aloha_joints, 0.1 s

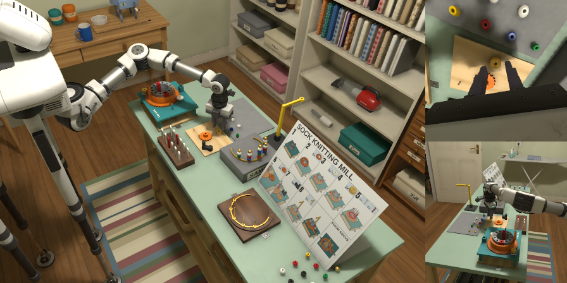R joints -25 107 101 85 72 81 -91, 792 -168 53, 0 0 -100, 56 -83 0, 35. Torso joints 548. Base. Camera 179 -1167 1083, 36 62 -69, 86 -50 0
[-0.429, 1.861, 1.770, 1.477, 1.256, 1.409, -1.588, 0.32, 0.548, 0.000, 0.000, 0.000]

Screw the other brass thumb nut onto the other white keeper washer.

[-0.431, 1.856, 1.774, 1.482, 1.263, 1.401, -1.588, 0.32, 0.548, 0.000, 0.000, 0.000]
